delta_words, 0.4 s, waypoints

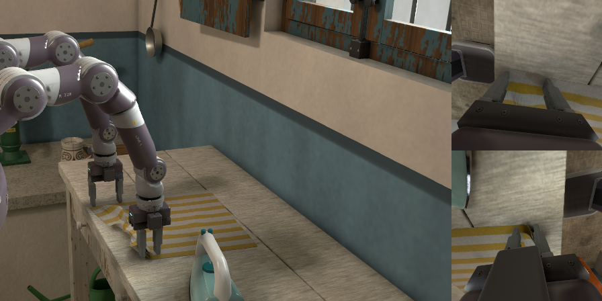R -159 769 1379, 0 100 0, -90 0 -44, 30. L -327 781 1695, 1 100 0, 90 -1 43, 70. Camera 795, 2 34 94, 100 -5 0

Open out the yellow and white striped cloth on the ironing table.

R left 12 up 47 away 57 tipaway 0 close 7 L left 5 down 4 near 2 tipaway 0 open 1
